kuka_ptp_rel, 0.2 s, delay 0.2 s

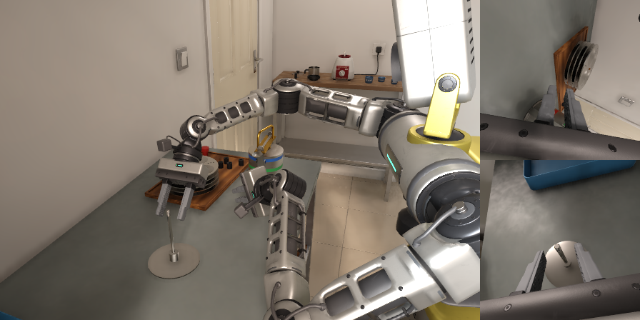R joints 99 25 -105 72 -47 47 -48, 570 5 129, 14 69 -71, 98 -19 0, 44. L joints 52 12 -69 115 19 -68 -47, 435 -132 104, 61 -62 -50, 35 -35 87, 14. Torso joints 383. Base. Camera 302 654 581, 15 -89 -43, -99 -15 -2

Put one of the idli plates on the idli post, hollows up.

R: PTP_REL {A1 0.97, A2 6.00, A3 -0.93, A4 3.83, A5 -1.52, A6 0.34, A7 0.87}
R: GRIP(34.4)
